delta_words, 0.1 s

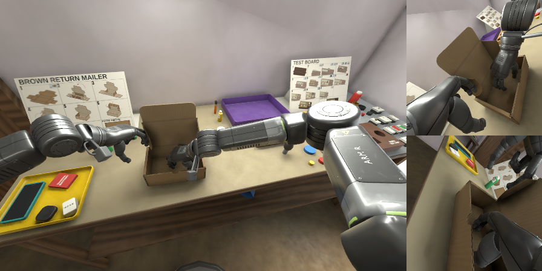R -77 523 365, 2 99 16, -95 -2 30, 50, tips 14 17 124, 23 82 125, 6 83 125, -10 40 65, -21 39 58. L -220 403 348, 9 98 15, -49 18 -85, 62, tips 15 -8 124, 24 -85 125, 6 -85 125, -10 -40 66, -22 -40 59. Base. Camera 541, 1 69 73, 100 -2 0

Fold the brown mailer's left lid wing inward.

R right 6 down 15 near 1 tipright 1 open 7t501493501i501501501m500499500r500500500l500500500 L right 26 down 3 away 12 tipaway 5 ccw 3 tipright 3 open 1i501499500m501499500r500500499l501500500 B500500500
